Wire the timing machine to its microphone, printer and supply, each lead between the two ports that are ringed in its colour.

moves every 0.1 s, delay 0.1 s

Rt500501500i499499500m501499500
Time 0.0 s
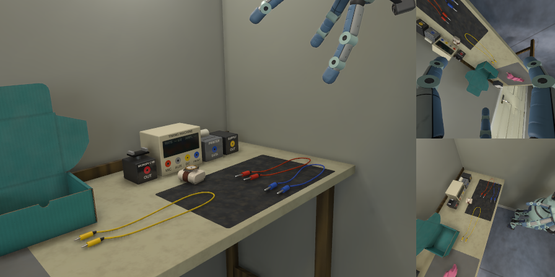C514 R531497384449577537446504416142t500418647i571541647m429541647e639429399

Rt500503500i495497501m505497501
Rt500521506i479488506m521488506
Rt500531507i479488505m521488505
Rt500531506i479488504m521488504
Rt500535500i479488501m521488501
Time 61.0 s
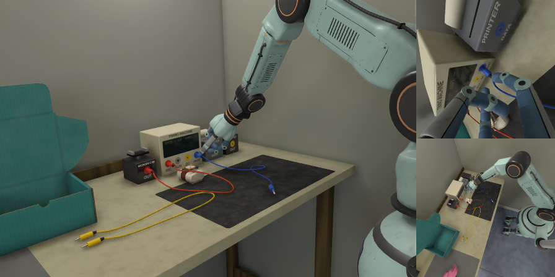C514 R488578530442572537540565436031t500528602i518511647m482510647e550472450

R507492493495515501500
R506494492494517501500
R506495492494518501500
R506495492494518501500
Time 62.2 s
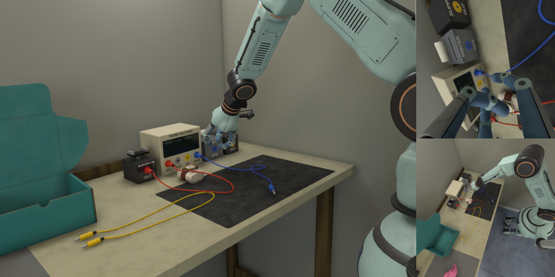C514 R497571522469579553484550415031t500528602i518511647m482510647e548459437

R502497491495515503500
R504497491495517503500
R506498491495518502500
R507500491495518502500
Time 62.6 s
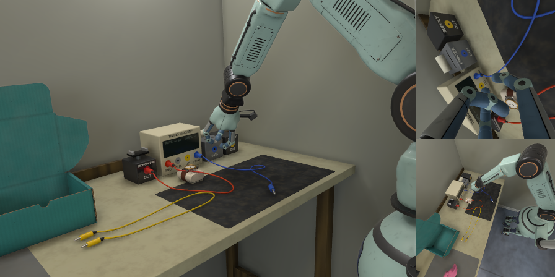C514 R499570519478582554463544418031t500528602i518511647m482510647e547457434

R507500492496518502500
R507500492496518502500
R507500492496518502500
R507500493496518502500
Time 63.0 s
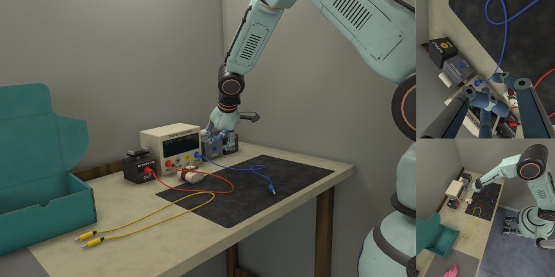C514 R502570515490584553440537429031t500528602i518511647m482510647e546455432

R507500493495518501500
R507500492495518501500
R507500492496518502500
R507499493496518502500
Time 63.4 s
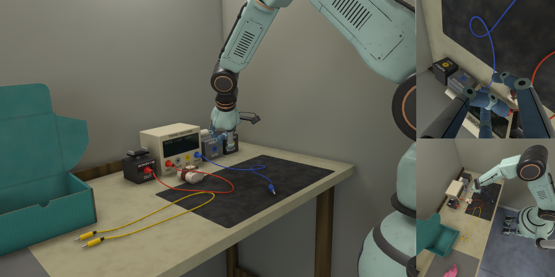C514 R505570511501588548422531445031t500528602i518511647m482510647e545455431

R507499493496519501500
R507500493496518501500
R506500493496518502500
R507500493496519502500
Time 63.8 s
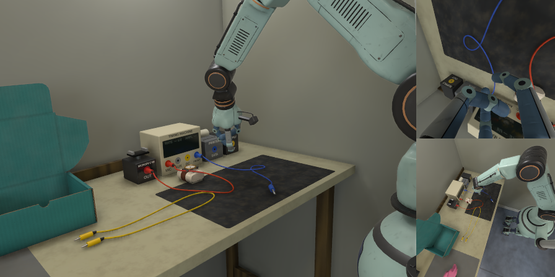C514 R509569508511590541409526467031t500528602i518511647m482510647e544456431

R507500493496518501500
R506500493496518501500
R506500493496518501500
R507500494496518501500
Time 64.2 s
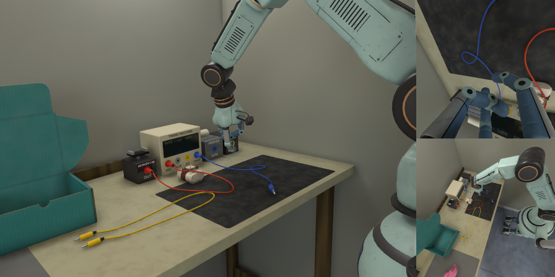C514 R512569504519593532403523492031t500528602i518511647m482510647e543457431

R508501494496518501500
R507500494495519500500
R507500493495518500500
R506500494495518501500
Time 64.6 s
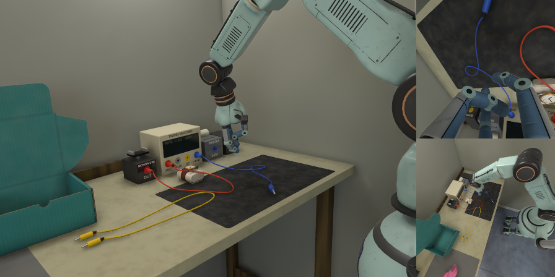C514 R515569501526595519404522517031t500528602i518511647m482510647e543459433

R507501494495518500500
R507501494495518500500
R507501494495518500500
R507501494494518500500
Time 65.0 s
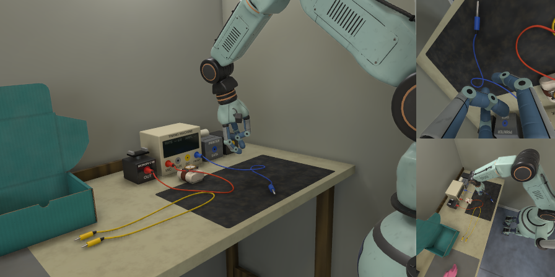C514 R518570498528596505412524541031t500528602i518511647m482510647e543461436

R507502494494518499500
R507502494494518499500
R506502494494517499500
R507503494493517499500
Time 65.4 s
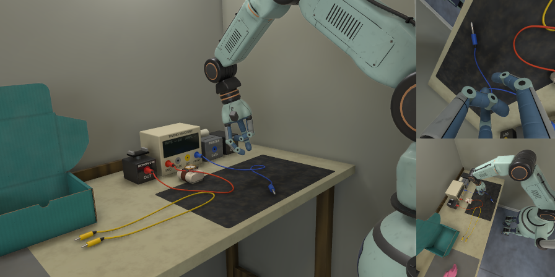C514 R521571495528595489426529561031t500528602i518511647m482510647e544464440

R507502495493517499500
R507502495493517498500
R507502494492517498500
R507503494492517498500
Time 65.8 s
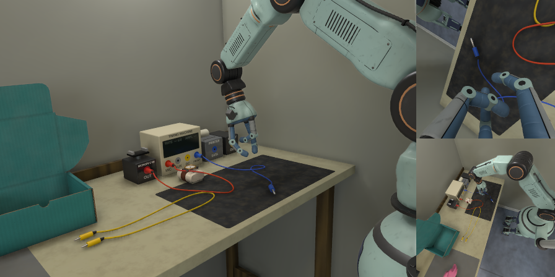C514 R524571492526593473444537574031t500528602i518511647m482510647e545467444

R507503495492517498500
R506504496491517498500
R506505496490516497500
R505507497490516497500
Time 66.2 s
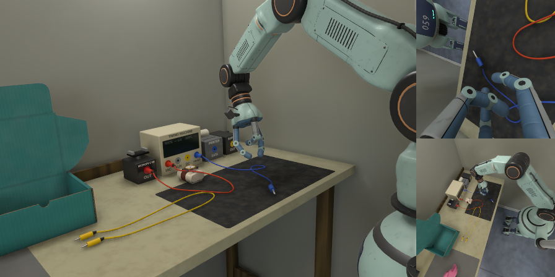C514 R526573489519587455465548580031t500528602i518511647m482510647e548472449

R504508497490516497500
R504509498490515497500
R504510499490515498500
R503509499490514498500
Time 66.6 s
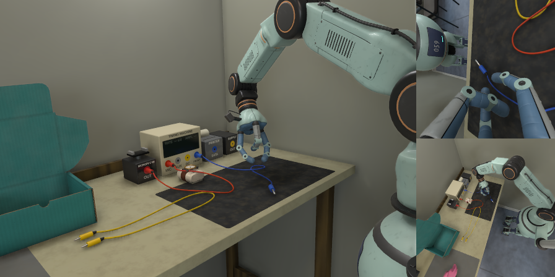C514 R528576488510579439486561578031t500528602i518511647m482510647e550481456

R503508499491511498500
R502506500494508498500
R501504500496505499500
hold
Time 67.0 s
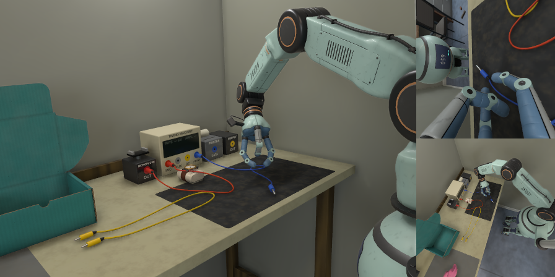C514 R528579487502571430499570571031t500528602i518511647m482510647e553488461

hold
hold
hold
hold
R502503497
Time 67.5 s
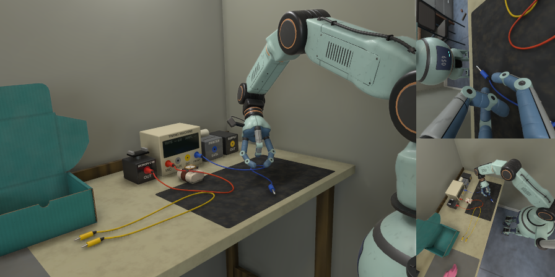C514 R528579487501571429499571571031t500528602i518511647m482510647e553489461

R505508493
R508512489
R509515486
R509516485
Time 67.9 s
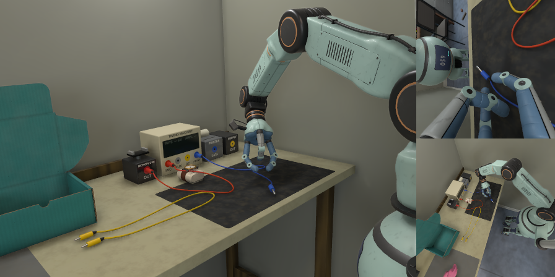C514 R530582484501571429499571571031t500528602i518511647m482510647e553488461

R509515487
R508513491
R506510495
R503509497
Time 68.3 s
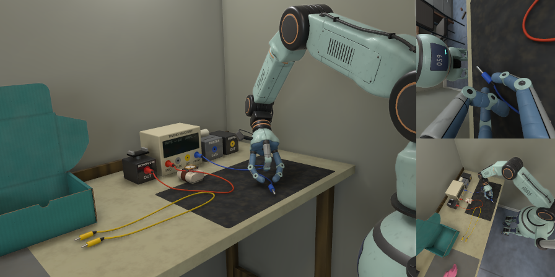C514 R534588479501571429499571571031t500528602i518511647m482510647e554487461

R501509499
R500507500
R500505500
hold
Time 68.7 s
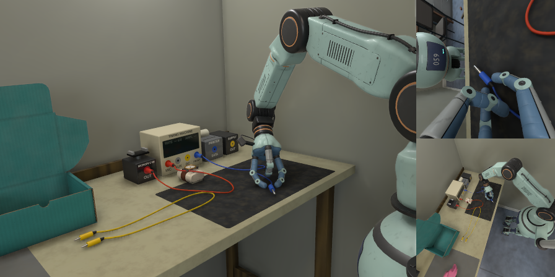C514 R535592478501571429499571571031t500528602i518510646m482510647e554489461

Rm500502500
Ri500503501m500504500
Ri500505502m500506500
Ri490498501m509499501
Ri485494496m518491490
R500502500m518491490
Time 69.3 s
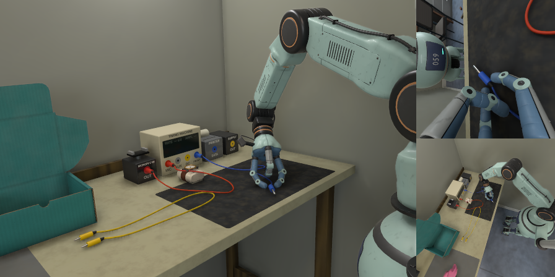C514 R535592478501571429499571571028t500528602i517509647m483510646e554489461

hold
Ri493499497m509498495
Ri492500497m507500497
hold
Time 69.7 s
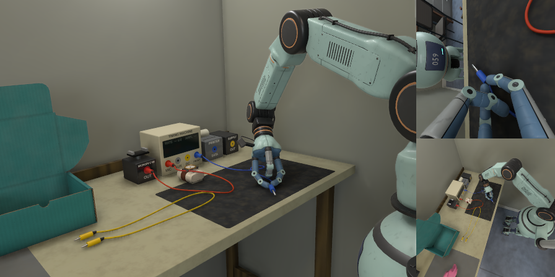C514 R535593478501571429499571571015t500528602i510504645m493503641e554489461

hold
Rt500500499
Rt500500498i492499496m506500497
hold
hold
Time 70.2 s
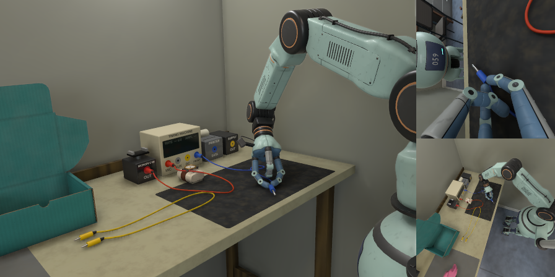C514 R535593478501571429499571571015t500528601i510505646m493504642e554489461

hold
R500494500t500499499
R500488500
R500480500t500500501
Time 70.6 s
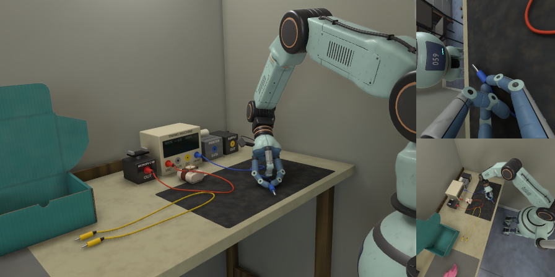C514 R535592478501571429499571571015t500528600i510505645m493504642e554488461

R500475499
R500477499
R500484500t500499498
R500493500
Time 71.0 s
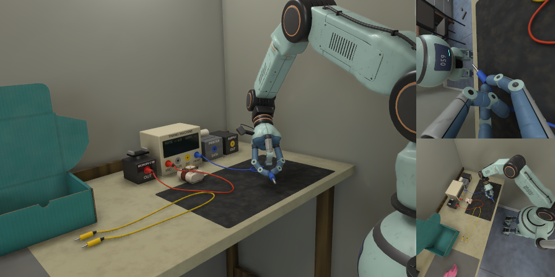C514 R535583478501571430499570571015t500528601i510505645m493504642e555482459

hold
R500500500
hold
hold
R500499501501501501500
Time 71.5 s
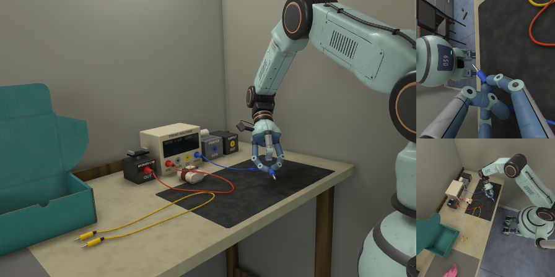C514 R535581478501571429499571571015t500527599i510505645m493504642e555481458

R499497503501504502500
R499495504501508503500
R499494506502511505500
R498491508503514506500
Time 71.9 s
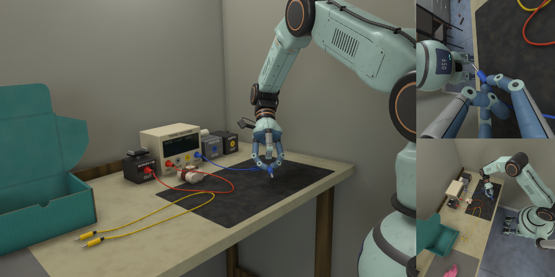C514 R534579479493572431503570572014t500527599i510505645m493504642e557479458

R498490509503516506500
R498490510503517506500
R497489510503517505500
R497489510503518505500
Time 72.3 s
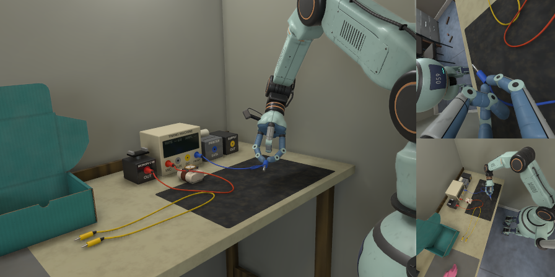C514 R533575483471573439514567573015t500527599i510505645m493504642e563474457

R497489510503518505500
R497489510502518505500
R497490510502518505500
R497491511501518505500
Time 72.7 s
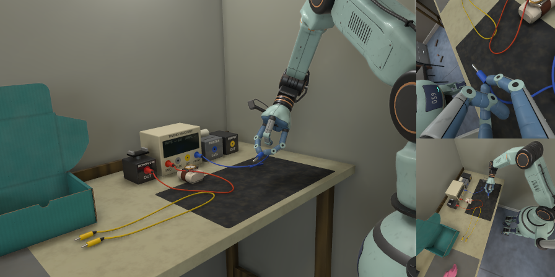C514 R531570488451573452529565570015t500527599i510505645m493504642e569467454

R497493511501517505500
R495495513501518504500
R494497514500518504500
R494498515500518504500
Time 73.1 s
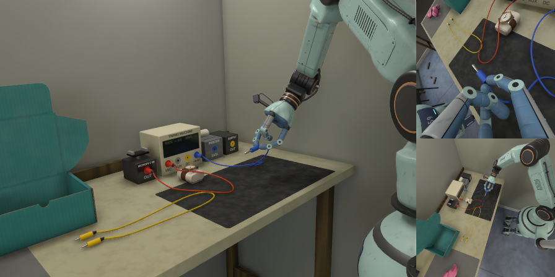C514 R529568494436570468542567561014t500527599i510505645m493504642e573463452

R494499516500518503500
R494500516500518503500
R494500516499518503500
R494500516499519503500
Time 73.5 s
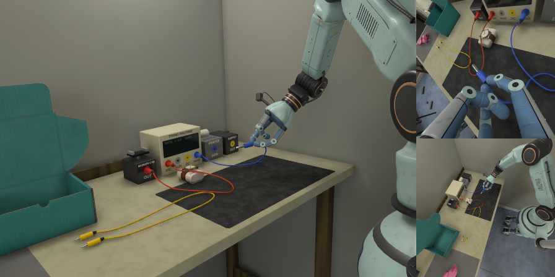C514 R526567502426566486554569548015t500527599i510505645m493504642e574462451

R493500516499518503500
R493500517499518503500
R493500518498518502500
R493500518498518502500
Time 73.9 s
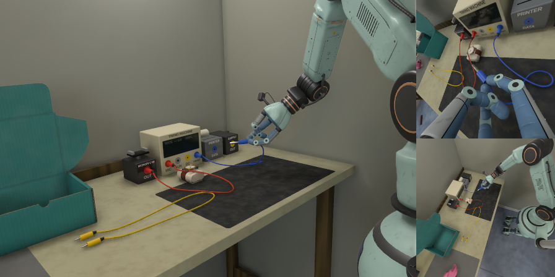C514 R523567510423563506562573530014t500527599i510505645m493504642e574461450

R492500518498518502500
R492502518498519502500
R492504518497519502500
R493507518496518502500
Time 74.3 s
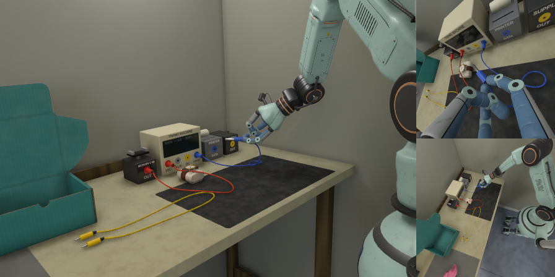C514 R520568518425562524565575510014t500527599i510505645m493504642e572460449

R492509517496518502500
R493511517496518502500
R493512517495518502500
R493512517495518502500
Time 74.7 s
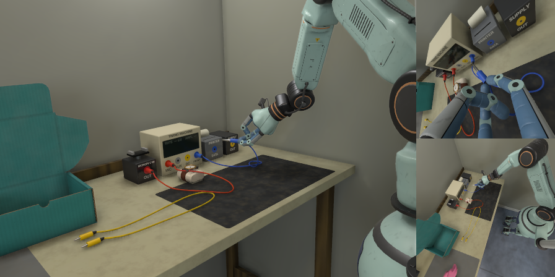C514 R517572526432561539562577488015t500527599i510505645m493504642e568463450

R492513516495517502500
R490514515494517502500
R490514514494517502500
R490513511495516502500
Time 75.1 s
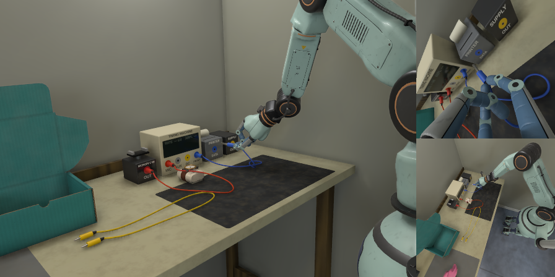C514 R514578533441563550554577466014t500527599i510505645m493504642e563467452

R491512508495513502500
R494509505496509501500
R496506503498506501500
R498502502
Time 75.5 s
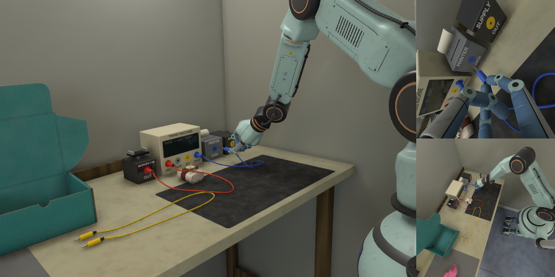C514 R511583537448565555545576452014t500527599i510505645m493504642e558470453

R499500501500501500500
hold
hold
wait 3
R498501502
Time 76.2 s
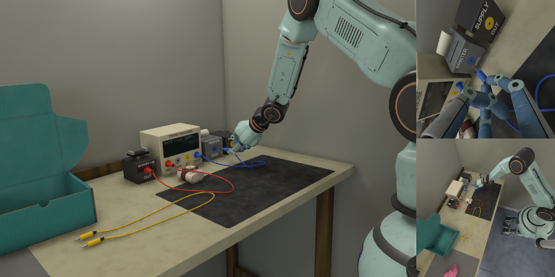C514 R511583537449565556544576451014t500527599i510505645m493504642e557471453

R497502504
R495503506
R493504507
R493505506500499500500
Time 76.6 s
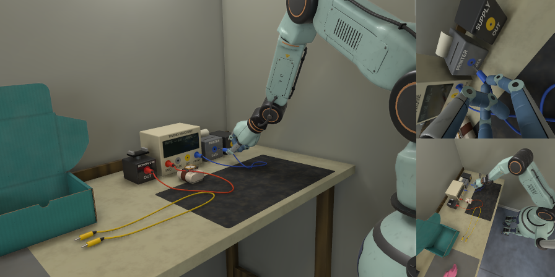C514 R509584539449565556544576451015t500527599i510505645m493504642e557472454

R494503505
R495502503
R495502502
R495502503
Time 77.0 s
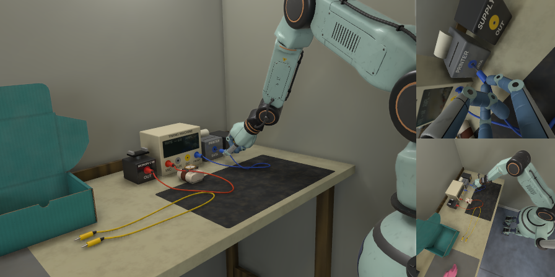C514 R507585541449565556544576452014t500527599i510505645m493504642e555475455

R496501504
R496500504
R497500503
hold
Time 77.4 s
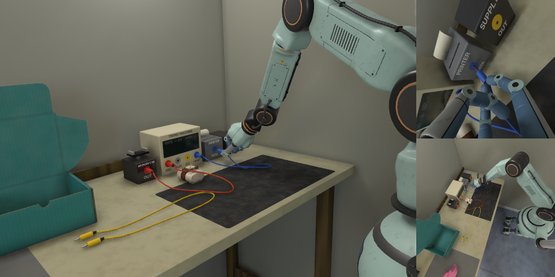C514 R505586543449565556544576452014t500527599i510505645m493504642e554477455

hold
hold
R499500502t500502504
R497500503
R494499505t500501501
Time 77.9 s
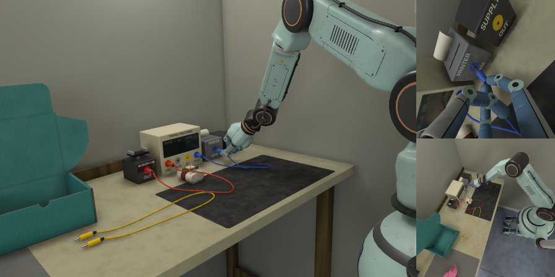C514 R505586543449565556544576452015t500528601i510505645m493504642e554477456

R492499507
R491499508m506497496
R490499509i492497496
R490498510
